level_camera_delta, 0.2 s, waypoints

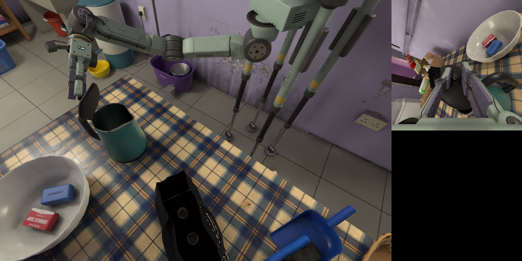R -346 390 405, 9 37 -93, -60 76 25, 22. Camera 675, 0 82 57, 100 0 0

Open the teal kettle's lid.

R488502502498501486495
